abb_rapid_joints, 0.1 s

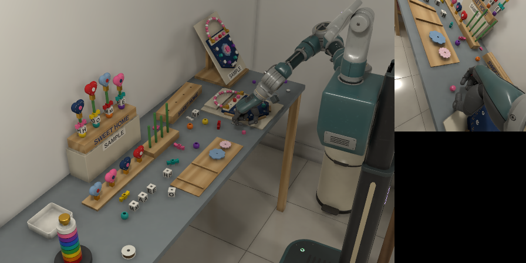R joints 93 61 -112 131 48 -48 52, 436 -99 33, 0 -1 -100, 82 57 -1, 11, tips 18 28 106, 18 65 108, 6 43 74, -9 40 66, -22 39 60. Torso joints 620. Base. Camera -147 1460 1155, 38 -73 -57, -89 -46 0
MoveAbsJ [92.8,60.6,-112.5,131.1,47.8,-47.7,52.0], vmax, fine, tool0;
g_MoveTo 11.1;
Set_thumb [17.7,28.3,106.0];
Set_index [17.7,65.4,107.9];
Set_middle [6.4,43.5,74.4];
Set_ring [-9.5,40.1,66.2];
Set_little [-21.6,39.4,59.6];
Set_torso [620.1];
Set_base [0.0,0.0,0.0];

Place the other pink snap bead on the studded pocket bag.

MoveAbsJ [91.7,59.1,-112.2,130.6,46.8,-47.4,52.5], vmax, fine, tool0;
g_MoveTo 11.0;
Set_index [17.7,65.5,107.9];
Set_middle [6.4,43.5,74.5];
Set_ring [-9.5,40.1,66.3];
Set_little [-21.4,39.4,59.0];
